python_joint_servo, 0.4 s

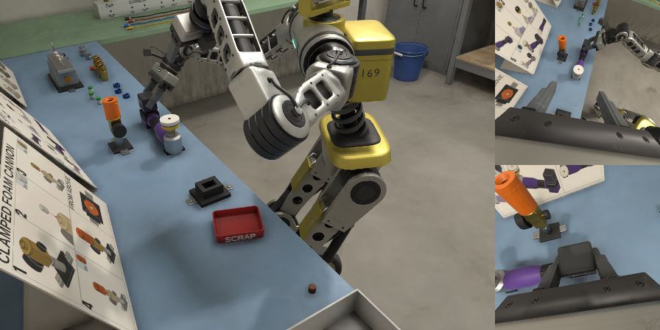R joints 36 38 -30 103 -133 69 6, 563 -185 85, 62 34 -71, 48 -88 0, 54. L joints 95 63 -50 125 -71 82 15, 366 148 357, 40 -56 -73, -81 -58 0, 76. Torso joints 382. Base. Camera 241 1088 680, 0 -83 -56, -100 2 -4
right.servo_j([0.629, 0.661, -0.532, 1.799, -2.317, 1.202, 0.107])
right.gripper.move(0.054)
left.servo_j([1.660, 1.105, -0.873, 2.180, -1.236, 1.430, 0.257])
left.gripper.move(0.076)
torso.move(0.382)
base.move(0.000, 0.000, 0.000)

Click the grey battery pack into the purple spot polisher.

right.servo_j([0.601, 0.654, -0.544, 1.769, -2.329, 1.159, 0.089])
right.gripper.move(0.044)
left.servo_j([1.659, 1.099, -0.876, 2.175, -1.239, 1.432, 0.255])
